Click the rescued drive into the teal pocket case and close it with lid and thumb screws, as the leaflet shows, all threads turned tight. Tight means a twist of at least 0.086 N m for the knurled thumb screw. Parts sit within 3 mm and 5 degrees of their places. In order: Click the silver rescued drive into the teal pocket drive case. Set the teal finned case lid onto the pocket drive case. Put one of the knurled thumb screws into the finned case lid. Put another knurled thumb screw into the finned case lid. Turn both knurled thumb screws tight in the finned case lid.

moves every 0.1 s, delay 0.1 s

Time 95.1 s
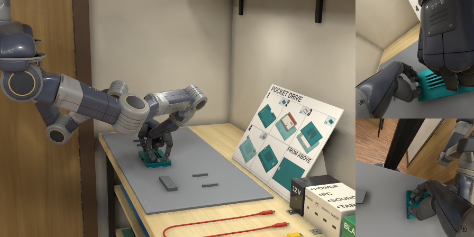C515 R485636643500600500402500520022t515528625i524565625m506565625r490540566l479539560e465584582 L476637671500600500413500451022t515472624i524435625m506435625r490460566l478461560e392625689

hold
hold
hold
R497500498t500506500i500495500m500495500 L499500500t500495500i500504500m500504500
R495501498 L498501499
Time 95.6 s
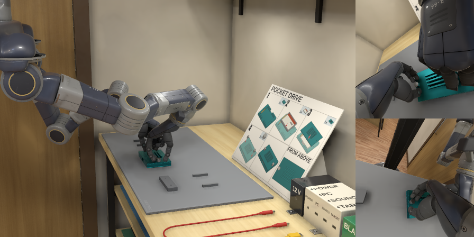C515 R485636642500600500402500520021t515529625i524565625m506564625r490540566l479539560e465585581 L476637671500600500413500451021t515471624i524436625m506435625r490460566l478461560e392625689

Ri500495500m500495500e501498499 Lt500495500i500504500m500504500
Rt501505500i500495500m500495500 Lt500495500i500505500m500504500
Rt501506500i500495500m500495500 L499501500t500496500m500504500
Ri500495500m500495500 Lt500495500i500505500m500504500
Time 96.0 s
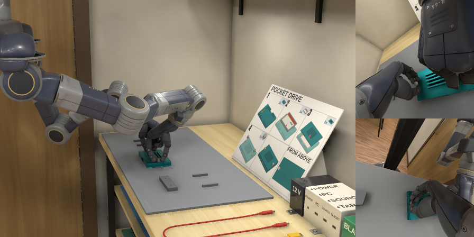C515 R484636642500600500402500520009t514533625i524558626m506558625r490540566l479539560e466584580 L475637671500600500413500451011t515466625i524441625m506440625r490460566l478461560e391625689

Rt501501499i500495500m500499500 Lt500494500i500505500m500499500
Rt501506498i499498499m500498499 Lt500494500i499500500m500499500
Rt501511497i499497499m500496498r500501498l500500499 L499501500t500496498i499502499m500502499
Rt502517495i498496498m499494497r500500497l500500497 Lt501492497i498504498m500506498r500499498l501500498
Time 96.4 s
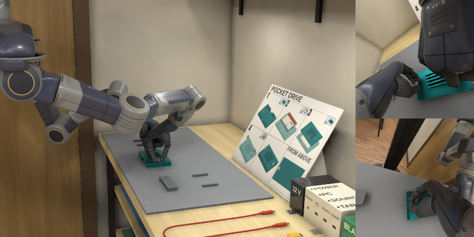C515 R484637642500600500402500520007t515534625i524556626m506557625r490540566l479539559e466584580 L475637670500600500413500451008t515464625i524442626m506440625r490460566l478461560e391625689

Ri499495498 Lt501488495i498508497m499508497r500500497
R498501500500503500500i498493497m499493497r500500497 L499501500500504500500t501487495l501500497
R498501500500524500500r500500497l501501498 L499501500500525500500r500500497l501500497
R498501499500547499500t502515495l501501498 L499501501500547500500m500506498r500500497e481501514
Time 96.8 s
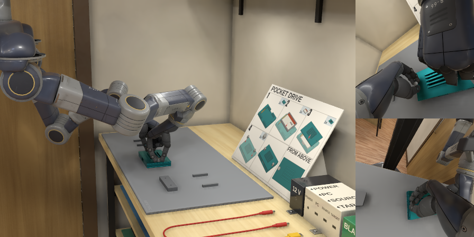C515 R484637642500600500406500535005t514536625i524556625m506556625r490540562l479539556e465587576 L475637671500600500406500466005t516463624i523443625m506442625r490460563l479461557e389625690

R499501499500557500500m500495498r500500497l501501498 L499501500500556500500r500500497l500500498
R499501500500558500500i499494498l500500498e481531450 L499501500500558500500r500500497l500500498
R499501500500558500500 L499501501500558500500
R499501500501557500500r500501497l500500498 L500501501499557500500m500505498r500499497l500499498
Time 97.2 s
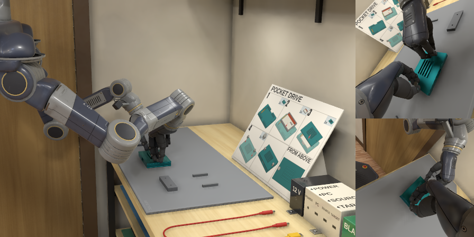C515 R484637642500600499466501594005t514536625i524555625m506556625r490540559l479540554e458600554 L475637671499600501413499549005t516463624i523443625m506443625r490460559l479461554e387621700

R500501501501555500500 L500501501499554500500
R500501501500552500500 L500501500499552500500
R499501501500551499500m500494497r499501499l500501499 L500501500499552500500t499487496r500499499l500499498
R500501501500551499500e487516510 L500501500499551500500
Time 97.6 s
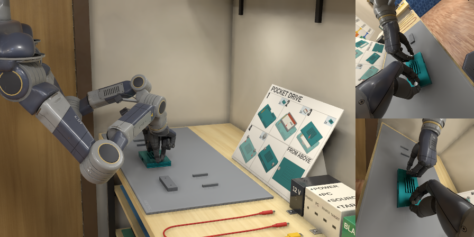C515 R484637642500600499544501590005t513536625i524555625m506556625r490541557l479540552e448610549 L475637671500600500474500597006t516464624i523444625m506443625r490459557l479460552e401609709

R500500501500553499500 L500501500500552500500
R500500501500556499500r500502499l500501499 L500501500500556500500r499499499l500499499
R500500501500549499500e501503533 L500500500500549500500
R500500501500527499500t510515495 L500500499500527500500
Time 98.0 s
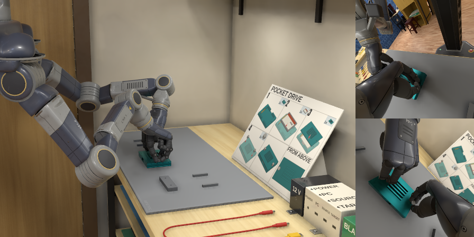C515 R484637642500600500594500534003t507537624i524554625m506556625r490543556l478542551e446614561 L476637671500600500549500587006t515464624i523443625m506443625r490458556l478458551e419595706

R500500500500509499500t513514496
hold
hold
hold
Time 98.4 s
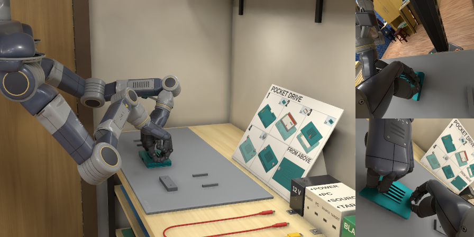C515 R484637642500600500596500527004t510536624i524555625m506556625r490543556l478542551e446614562 L476637671500600500555500583006t515464624i523444625m506443625r490458556l478458551e420594705

hold
R500499501t507509498i499496499m500496499 L499499499t499492498i500503499m500503499r500499500
Rt501501500i500499500m500499500 Lt500499500i500501500m500501500r500499500
Rt500499500i500501500m500501500 Lt500501500i500499500m500499500r500501500
R499499500500496500500t499498500i500503500m500503500 L499499499500496500500t500502500i499497500m500497500r500501500
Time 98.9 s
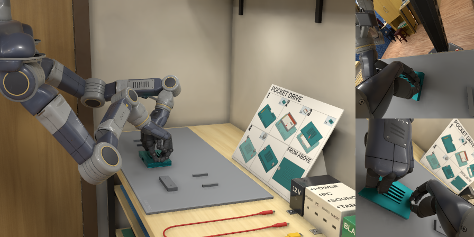C515 R484637642500600500596500527006t511535625i524556626m506556625r490543556l478542551e447614563 L476637671500600500555500583007t515465625i524443625m506442625r490457556l478458551e420594705

R499500500500475501500t500497500i500504500m500504500 L499500499500475500500t500503500i500496500m500496500
R499500500500453501500t501495500i500507500m500507500r500499501l500499501e501496468 L498500500500454500500t500506500i500493500m500493500r500500501l500501501e465526515
R498500499501446500500t504493500i500509500m500507500r500499502 L498499500500446500500t500506499i500493500m500495500r500502503l501503503
R499500498501446500500i500508500r500498506l501498505 L499499499500446500500t500504499i500494500m500496500r500501506l500501504
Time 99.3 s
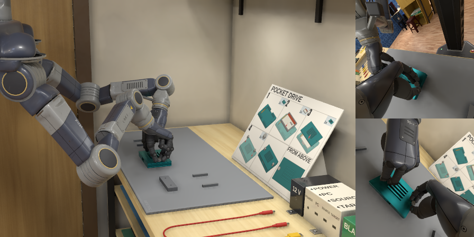C515 R484637643499600499580501560013t510532624i524559625m506560625r490543556l478542551e447613556 L476637671500600500522500598014t515468625i523439625m506438625r490458556l478458551e412600709

R500500498501448500500t503498500i499506500r500499504l501499503 L499500499500448500500t500501500l501502504
R501500499501449501500i499504500r500497504l501499506 L499500500500449500500i501500500r500500503l501501505
R501500499501448501500t501501500r500499505l500499504 L499499499500449500500r500500502l501501504
R500500500501447501500i500501500l500499504 L499500499500448499500r500500502l500499503e474523480
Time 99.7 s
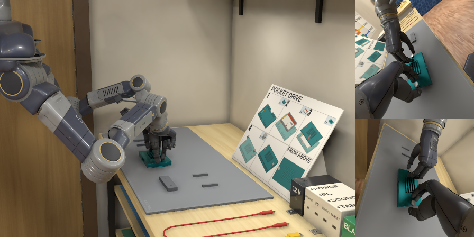C515 R484637642500600499503501600024t514527624i523568625m506565625r490540562l479540556e455603550 L475637671499600500437499577023t515472625i524434625m506434625r490460562l479461557e391617705

R499500500500446500500i500499500m501501500l500500502 L499500499500447499500r500500502l500500502
R499500499500444500500i501499500 L499499499500445500500r500500502
R499500499500443501500i501498501r500500501 L499500498500443501500r500500502
R500500500500442501500 L499501498501442501500
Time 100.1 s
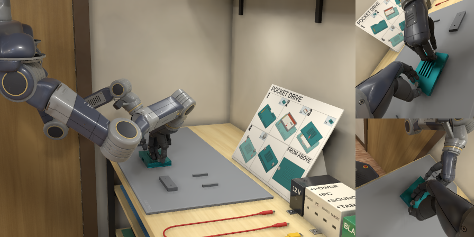C515 R485637642500600499436501577024t515528624i523568625m507565625r490540565l478539559e462595561 L476637671500600499401500516022t515472625i524435625m506434625r490460564l478461559e385624697

R500499501501451500500i500498501e506468553 L499500499501451500500
R499499500500474500500 L499499499501474499500
Ri500499500 L499500499501492500500
R499500498500499499500
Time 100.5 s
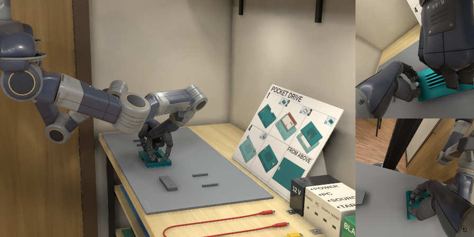C515 R485636643499600500402499521023t515528624i524566626m507566625r490540566l478539559e466583581 L476637671501600499413501451022t515472625i524435625m506434625r490460566l479461559e391625690

Ri500500499
hold
Rt500505500i500494500m500495500 Lt500494500i500504500m500505500
R498500500i500495500 L499500500
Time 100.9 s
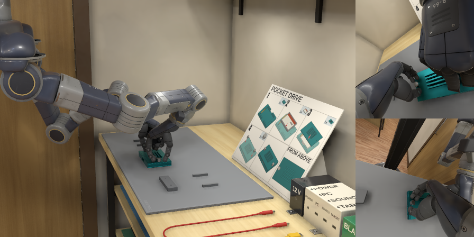C515 R485636642500600500402500520023t515528624i524565625m507566625r490540566l478539559e466583581 L476637671501600500413500450022t515472625i524435625m506434625r490460566l479461559e391625690

R497501500t500505500i500495500 L498501500t500494500i499504500
Rt500505500i500494500m499495500 Lt500494499i499505500m500505500
Rt500505500m500495500 Lt500494499m500505500
Rt501500500i500494500m500495500 Lt500495500i500505500
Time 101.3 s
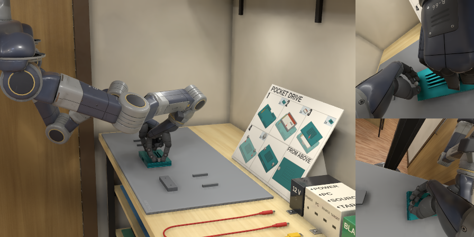C515 R484636642500600500402500520011t515533625i524558626m506559625r490540566l478539559e466583581 L475637671501600500413500451010t515465625i523440625m506441625r490460566l479461559e391625690

Ri500493499m500495500 Lt500499500i500501500m500500499
Rt500504499i499496499m500499500 Lt500494498i500502499m500502499r500500499l500499499
Rt501511498m500499499r500500499 Lt501489496i499504498m500504498r500500497l501500497
R500501499t501516496i498496498m500497498r500500497l501500497 Lt501487495i499506497m500506497
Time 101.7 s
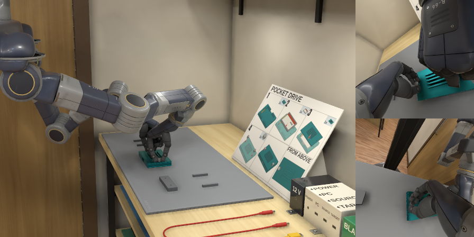C515 R484636642500600500402500520008t515533625i524555626m507556625r490540566l478539559e466583581 L475637671501600500413500451007t516464624i524441625m506442625r490460565l479461558e391625690

Rt502517494i498494497m499495497 Li499507498r500500497l501499497
Rt502515495r500500497 Lm500506498r500500497l501499497
R499501500500509500500r500500497l501500498 L500500500500510500500m500505498
R499501499500532499500r500500497l500500498 L500501500500532501500r500500497l500500498e486501511
